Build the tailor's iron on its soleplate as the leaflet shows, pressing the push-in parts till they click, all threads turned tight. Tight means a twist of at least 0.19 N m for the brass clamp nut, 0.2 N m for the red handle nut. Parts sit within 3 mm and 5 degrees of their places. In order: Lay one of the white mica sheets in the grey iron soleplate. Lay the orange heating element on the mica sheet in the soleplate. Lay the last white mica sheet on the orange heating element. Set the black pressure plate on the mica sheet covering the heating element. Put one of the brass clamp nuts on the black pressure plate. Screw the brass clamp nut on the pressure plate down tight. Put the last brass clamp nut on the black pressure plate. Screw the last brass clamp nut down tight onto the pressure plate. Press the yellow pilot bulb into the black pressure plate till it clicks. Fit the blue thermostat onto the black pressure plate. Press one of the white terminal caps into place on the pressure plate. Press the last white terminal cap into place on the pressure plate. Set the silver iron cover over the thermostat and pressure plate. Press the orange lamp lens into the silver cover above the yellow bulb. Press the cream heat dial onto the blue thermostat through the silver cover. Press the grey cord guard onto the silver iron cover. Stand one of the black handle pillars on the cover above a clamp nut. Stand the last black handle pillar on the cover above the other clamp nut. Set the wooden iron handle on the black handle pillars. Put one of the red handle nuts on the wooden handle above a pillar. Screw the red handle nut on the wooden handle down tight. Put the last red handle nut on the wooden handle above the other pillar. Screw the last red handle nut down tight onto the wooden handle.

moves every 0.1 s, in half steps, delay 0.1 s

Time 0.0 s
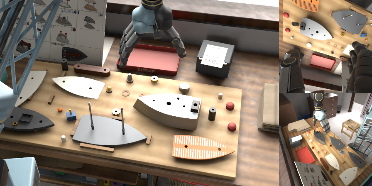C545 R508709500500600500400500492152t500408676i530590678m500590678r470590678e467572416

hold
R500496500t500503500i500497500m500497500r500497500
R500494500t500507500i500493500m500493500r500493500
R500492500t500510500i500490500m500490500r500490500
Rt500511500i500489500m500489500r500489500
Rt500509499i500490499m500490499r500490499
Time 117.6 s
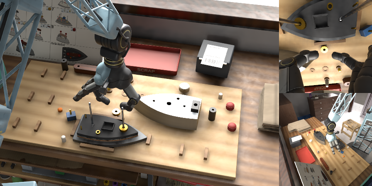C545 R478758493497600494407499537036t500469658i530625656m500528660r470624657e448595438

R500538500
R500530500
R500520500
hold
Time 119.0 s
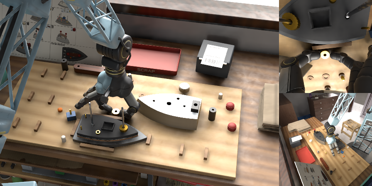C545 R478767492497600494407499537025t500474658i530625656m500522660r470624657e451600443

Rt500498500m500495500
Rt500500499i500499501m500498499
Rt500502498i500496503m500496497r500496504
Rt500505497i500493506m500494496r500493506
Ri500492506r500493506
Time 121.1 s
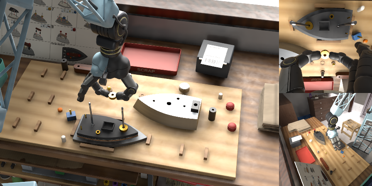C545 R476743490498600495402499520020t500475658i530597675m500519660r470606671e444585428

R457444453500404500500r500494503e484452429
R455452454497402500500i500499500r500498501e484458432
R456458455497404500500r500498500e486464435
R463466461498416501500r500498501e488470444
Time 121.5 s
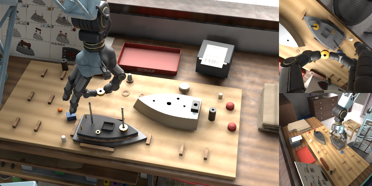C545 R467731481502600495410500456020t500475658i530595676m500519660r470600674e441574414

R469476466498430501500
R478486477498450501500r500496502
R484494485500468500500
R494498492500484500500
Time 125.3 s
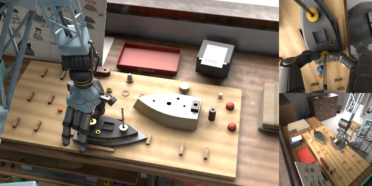C545 R460758473504600497449500414024t500474658i530594676m500521660r470596676e448585426

Rt500496500m500504500
Rt500496500
Rt500498500i500506497m500504500r500505497
Rt500501500i500518491r500517491
Rt500501500i500520489r500522486
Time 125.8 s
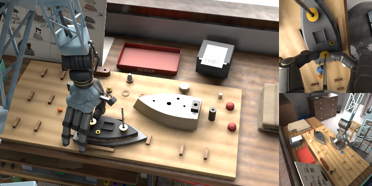C545 R460758473504600497449500414031t500471657i530597675m500525660r470598675e448585426

Ri500516490r500519487
R500496500501500502500i500513490r500511491
R500490500502500503500i500511491r500511491
R500484497502500506500
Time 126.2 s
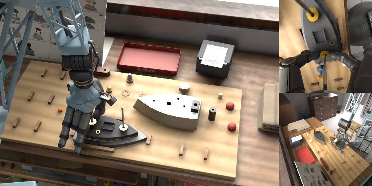C545 R460758473503600498449500414031t500472657i530618662m500526660r470616665e448585426

R500480497502500509500r500508493
R502484499502500509500i500502498r500503497
R500490500
hold
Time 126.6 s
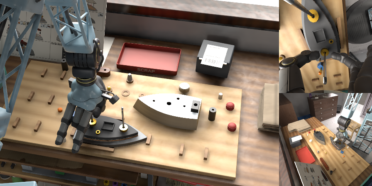C545 R460754473498600499450498414031t500472657i530624657m500526660r470624658e453583421

Rr500503497
hold
Rt500502500m500498500r500503497
R500500500t500505500m500495500
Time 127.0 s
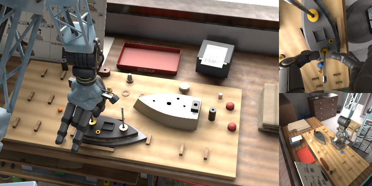C545 R460754473498600499450498414031t500472657i530624657m500526660r470622659e454583420

hold
Rm500495500
Rt500503500m500495500
hold
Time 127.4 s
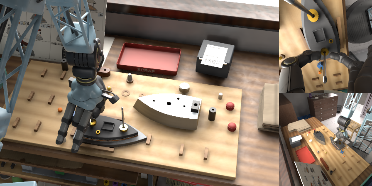C545 R460754473498600499450498414021t500476658i530624657m500520660r470621661e454583420

Rt500503500m500497500
Rt500504500
Rt500501500
Rt500501499i500499501m500496498r500503497
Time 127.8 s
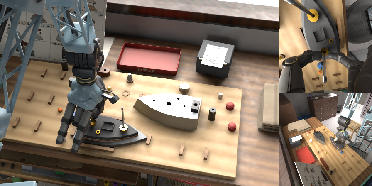C545 R460754473498600499450498414015t500479658i530624657m500517660r470621661e454583420

Rt500501500i500501500m500499500r500504496
Ri500500501m500498499
Rt500504499i500495504m500495498r500502498
Rt500501500i500499500m500502501r500505496
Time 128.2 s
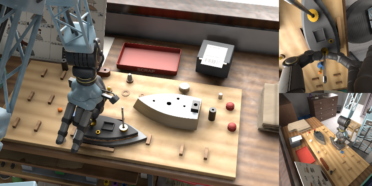C545 R460754473498600499450498414012t500480658i530625656m500515659r470620661e454583420

Rt500501500i500502498
Ri500503497r500505496
hold
Ri500503497r500503497
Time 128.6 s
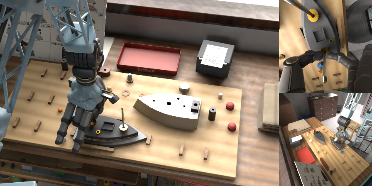C545 R460754473498600499450498414012t500481658i530620661m500516660r470623659e454583420

Ri500503497r500503497
Ri500503497
hold
Ri500503497
Ri500503497
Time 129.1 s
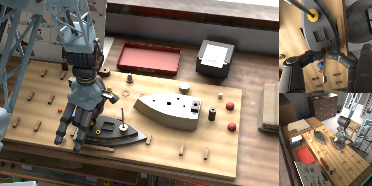C545 R460754473498600499450498414012t500481658i530616665m500517660r470626655e454583420

Ri500503497
Ri500503498
hold
Ri500503498
Ri500503498
Ri500503498
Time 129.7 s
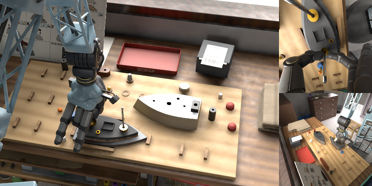C545 R460754473498600499450498414012t500481658i530616664m500517660r470626655e454583420

R500502500i500503498
R502506499498500501500
R502512499496508501500i500503497
R500514500496546501500
R498514501498590501500i500503497
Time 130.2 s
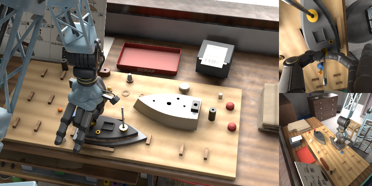C545 R460755473498600498448497415012t500482657i530618663m500517660r470626655e454584421

R497512500500618500500t500499502i500503497
R499512498500624500500i500503497
R499512498498622501500i500503497
R499510498498622501500i500503498
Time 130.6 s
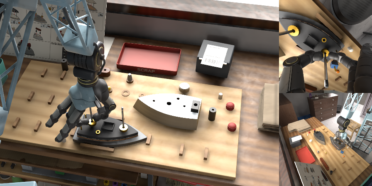C545 R460756474497600500405497469013t500482655i530615665m500518660r470626655e448583425

R500510500498622501500t500498503
R498510501498622501500e451504527
R500510500501622502500e448506527
R500510500501624502500i500503498e446508528
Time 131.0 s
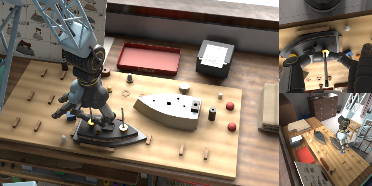C545 R460756474497600503413496550013t500482655i530616664m500518660r470626655e439583428

R500510500500624500500e446510528
R500510500498622501500i500503498e445512529
R500510500500620500500i500503497e440514530
R500510500500618500500i500503497e439518531
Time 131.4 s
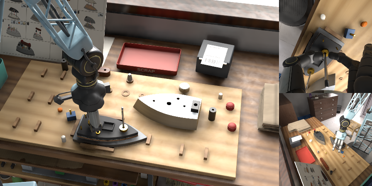C545 R461756474500600504480496598013t500482655i530619662m500518660r470626655e427584432

R500510500500614500500e436520531
R501510502500612500500
R501508502502608499500
R501502502500606497500
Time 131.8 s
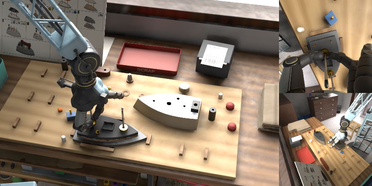C545 R461756473502600503556496583013t500482655i530617663m500518660r470626655e414587437

R501498502499574498500i500503497
R500496503500500500500
R500496500502430499500i500503497e538480481
R502496499502396499500i500503497
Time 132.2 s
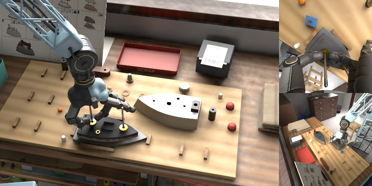C545 R461755474503600502586496550013t500481657i530616665m500518661r470626655e405589440

R498498501500390500500i500503497
R497500502500390500500i500503498
R500498500500388500500
R497498500500386500500i500503498
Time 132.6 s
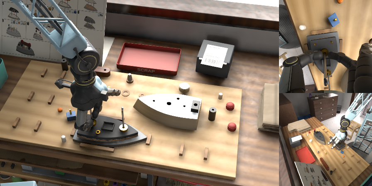C545 R461755474502600504529496595014t500480658i530613666m500517661r470626655e418585435

R497500500500382500500i500503498
R499502498500380500500i500503498
R499500498500378500500i500503498e559496478
R499498498501376502500i500503498
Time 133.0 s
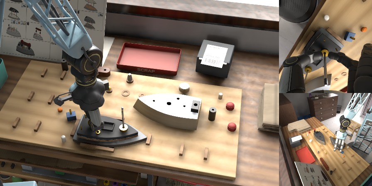C545 R460755474499600504450496587014t500480658i530617664m500517661r470626655e431582430

R499500498501374502500i500503497
R502500499500374500500e550502483
R499500498500376500500i500503497
R499502498500376500500i500506494
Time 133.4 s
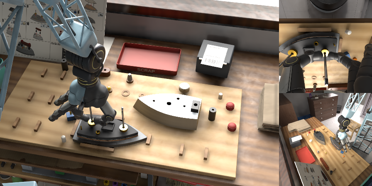C545 R460755473496600502401496517014t500480658i530620661m500517661r470626655e442582426

R502506496500376500500i500506495e545508486
R502508499500412500500i500504497
R497512500500502500500
R498514501500584500500
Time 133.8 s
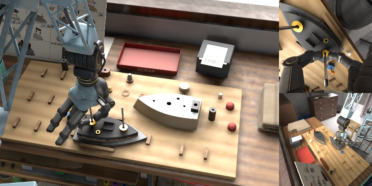C545 R460755473497600499420497441013t500481657i530626655m500517660r470626655e450583423

R498514501498624501500i500502498
R498514501498630501500m500501502e455504527
R498512501500630503500m500502502e451504527
R498512501500630500500m500501502e449504529
